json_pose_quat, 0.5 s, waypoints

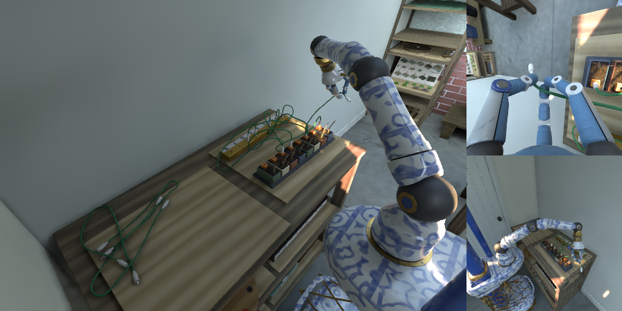R 484 -463 1043, -29 -45 -84, 49 69 -54, 9, tips 0 -21 147, 8 4 147, -7 4 147. Base. Camera 99 584 1537, 55 -55 -63, -72 -69 -3
{"arm": {"position": [0.484, -0.463, 1.043], "rotation": [0.073, -0.288, -0.916, 0.269], "gripper": 0.009, "thumb": [0.000, -0.021, 0.147], "index": [0.008, 0.004, 0.147], "middle": [-0.007, 0.004, 0.147]}, "base": [0.000, 0.000, 0.000]}

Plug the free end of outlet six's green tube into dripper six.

{"arm": {"position": [0.455, -0.516, 1.046], "rotation": [0.085, -0.243, -0.905, 0.338], "gripper": 0.008, "index": [0.007, 0.004, 0.147]}}
